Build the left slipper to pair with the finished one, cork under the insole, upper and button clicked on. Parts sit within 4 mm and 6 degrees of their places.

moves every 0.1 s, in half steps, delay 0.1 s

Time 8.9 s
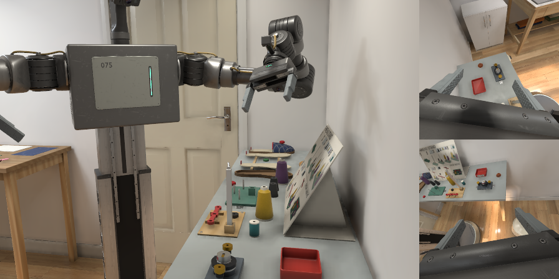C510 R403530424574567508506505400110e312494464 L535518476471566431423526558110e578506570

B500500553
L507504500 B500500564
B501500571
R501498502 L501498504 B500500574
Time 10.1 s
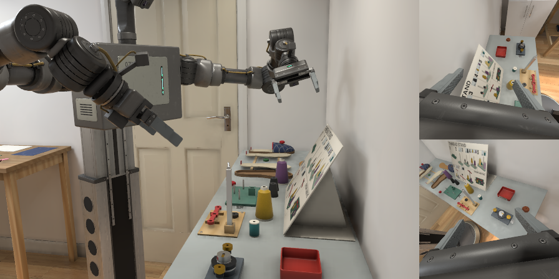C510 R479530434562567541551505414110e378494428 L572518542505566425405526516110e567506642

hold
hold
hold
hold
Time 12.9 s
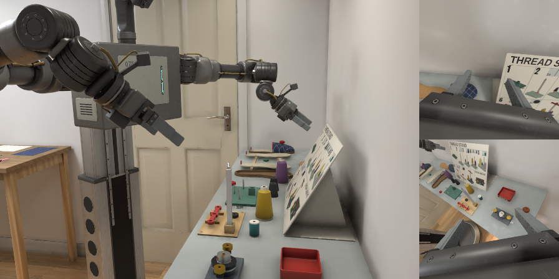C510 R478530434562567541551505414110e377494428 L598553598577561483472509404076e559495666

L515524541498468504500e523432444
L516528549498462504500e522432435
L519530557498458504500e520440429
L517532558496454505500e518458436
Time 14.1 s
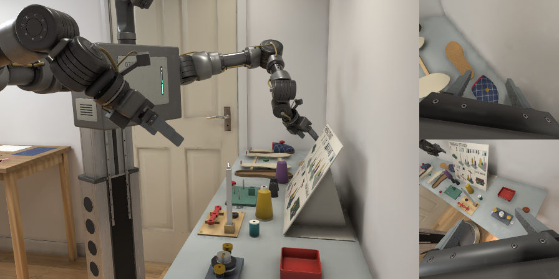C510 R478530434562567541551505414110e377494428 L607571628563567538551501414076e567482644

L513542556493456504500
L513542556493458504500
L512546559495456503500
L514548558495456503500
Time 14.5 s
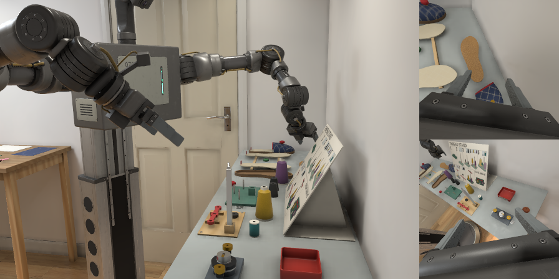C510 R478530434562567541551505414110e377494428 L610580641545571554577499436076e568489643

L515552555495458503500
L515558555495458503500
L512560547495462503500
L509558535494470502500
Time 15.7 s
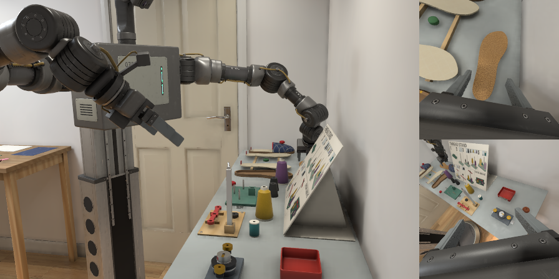C510 R478530434562567541551505414110e377494428 L614601657515576564597500477076e569505636

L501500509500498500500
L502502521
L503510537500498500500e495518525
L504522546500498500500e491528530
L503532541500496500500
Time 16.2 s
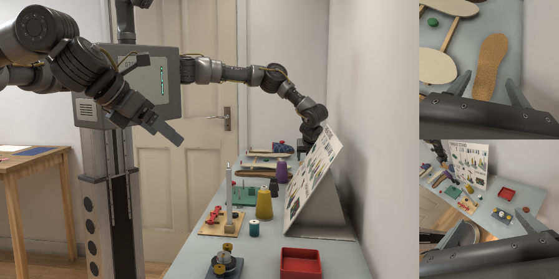C510 R478530434562567541551505414110e377494428 L614602662514576564598500479076e567508639

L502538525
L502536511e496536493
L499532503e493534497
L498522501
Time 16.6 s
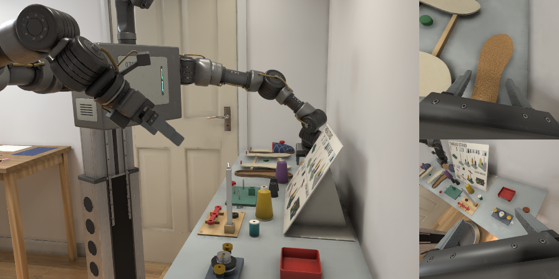C510 R478530434562567541551505414110e377494428 L615609666513576564598500480076e567514639

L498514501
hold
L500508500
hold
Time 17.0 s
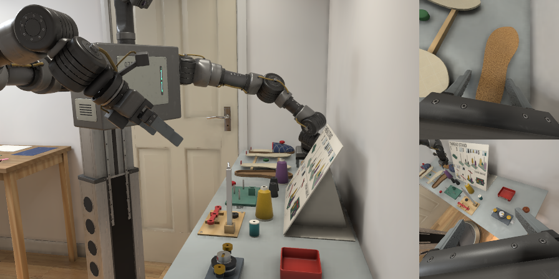C510 R478530434562567541551505414110e377494428 L614611666514575564598499480076e566517639

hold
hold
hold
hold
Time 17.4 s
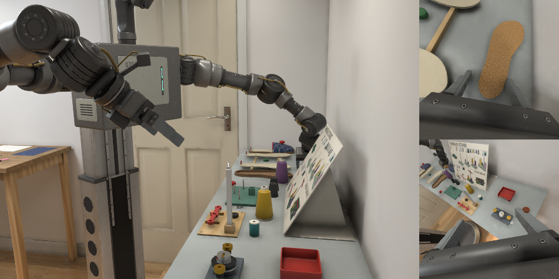C510 R478530434562567541551505414110e377494428 L615612666513576564598500480076e566517638

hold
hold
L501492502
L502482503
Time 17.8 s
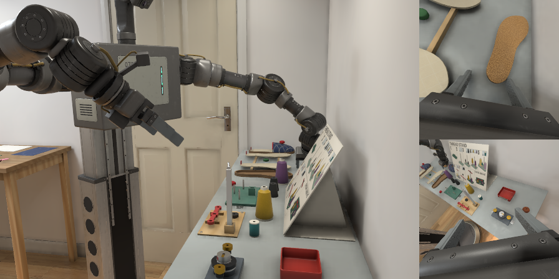C510 R478530434562567541551505414110e377494428 L614612666513576564598500480076e566517638

L507468514502502499500
L513462527502504499500
L523478545502508499500
L529502555502510499500
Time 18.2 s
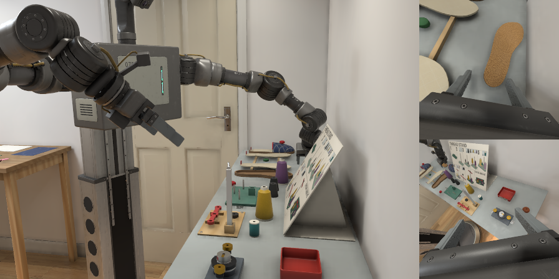C510 R478530434562567541551505414110e377494428 L616606670515575564598500478076e566512643

L527522549502510499500
L519530533500508500500
L509526513500506500500
L503518505
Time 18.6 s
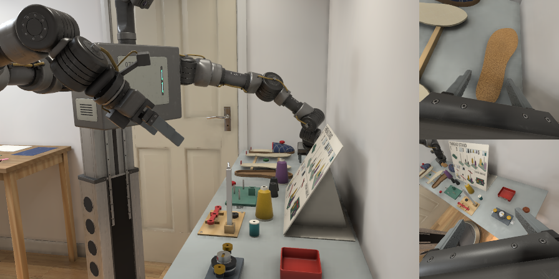C510 R478530434562567541551505414110e377494428 L621610679518575564596500472076e565517644

L500508500
hold
hold
hold
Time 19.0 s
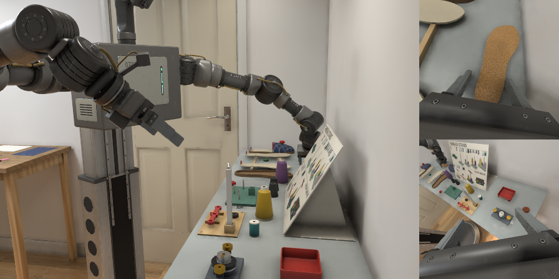C510 R478530434562567541551505414110e377494428 L621612679519575564596500471076e565518644

hold
L500488500
L501478502
L510470515500502500500e498488526
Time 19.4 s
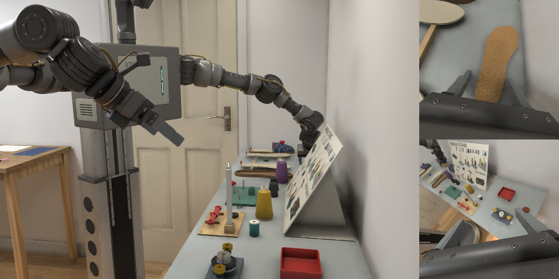C510 R478530434562567541551505414110e377494428 L621611679519575564596500471076e565517644

L516474528e495498525
L519498533500502500500
L517526525500504500500
L510532512
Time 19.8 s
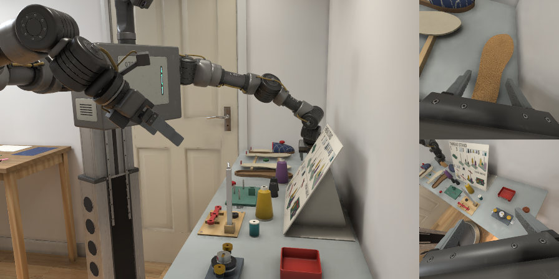C510 R478530434562567541551505414110e377494428 L625609684520575563595500470076e564519646

L503524505
hold
hold
L500500500
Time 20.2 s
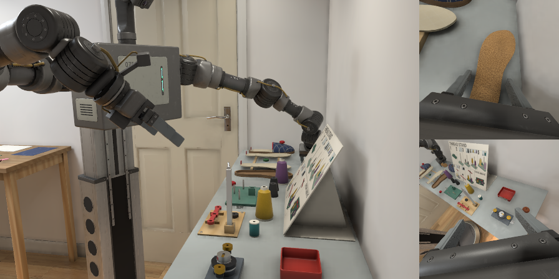C510 R478530434562567541551505414110e377494428 L625612685521574563595500469076e563522644

hold
hold
hold
hold
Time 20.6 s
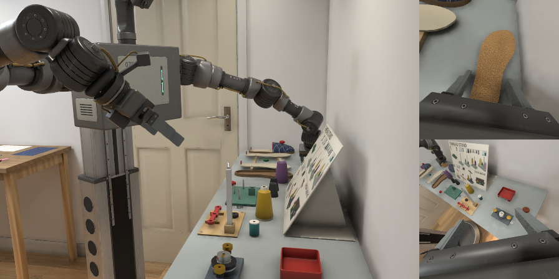C510 R478530434562567541551505414110e377494428 L625612685521575563595500469076e563522644

hold
L500500500502500499477
L500500500
L500500500500500500500
hold
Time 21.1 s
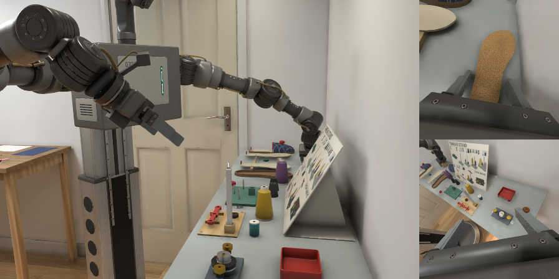C510 R478530434562567541551505414110e377494428 L625612685521574564595500469069e563522644

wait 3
L500500500500500500494
hold
hold
L494488499
L489478498
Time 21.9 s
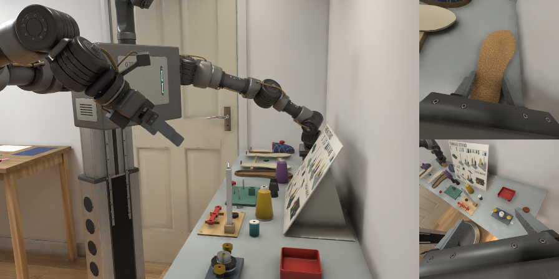C510 R478530434562567541551505414110e377494428 L625612685521574564595500469058e563521645

L470470491499508503500
L453470483499518503500
L438470479499528503500e470444606
L430476474498534504500e460456606
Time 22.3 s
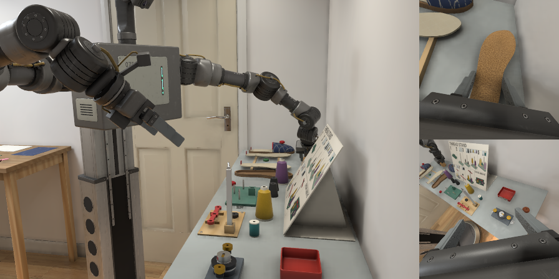C510 R478530434562567541551505414110e377494428 L619607682525574562592501461058e561510660

L430482474496538505500e458462590
L432486473496540505500
L435488474498538504500
L437490474498538504500
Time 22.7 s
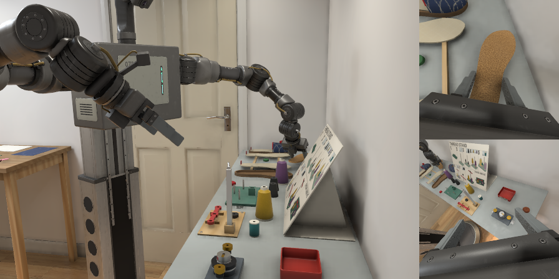C510 R478530434562567541551505414110e377494428 L607603678537576553581502441058e554505673

L440492475498538504500
L440492475496538505500
L441494476499538506500
L441494476499538506500
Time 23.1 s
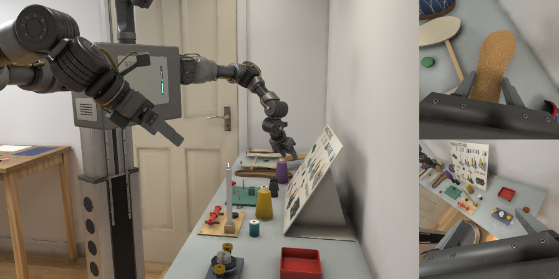C510 R478530434562567541551505414110e377494428 L593601672548578539560503420058e543501688

L441494476498540504500
L440494475496540505500
L437494474496540505500
L439494473496538505500e438486548
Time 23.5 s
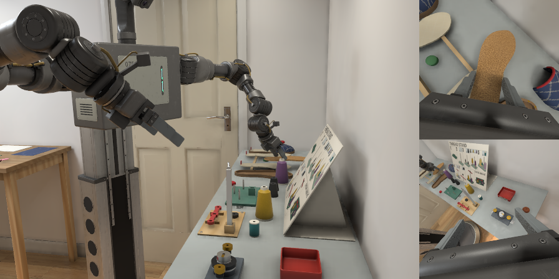C510 R478530434562567541551505414110e377494428 L581600667554581524536504407058e532497699

L435494474498538504500e437488542
L432496470497538502500e449482531
L429496472498538504500e471472517
L430496474498536504500e487470509
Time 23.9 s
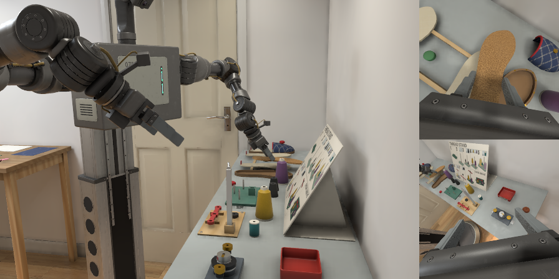C510 R478530434562567541551505414110e377494428 L569599661556582510513503401058e523495704

L436498475498530504500e498480501
L444500477497524502500e505492497
L459504481498518501500e516500492
L473508489500512500500e521506491
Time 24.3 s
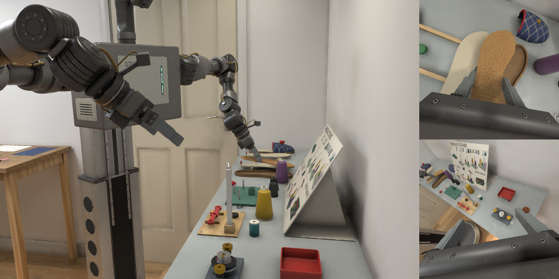C510 R478530434562567541551505414110e377494428 L555598656554584496490501400058e523491704

L487506494
hold
L500500500
hold
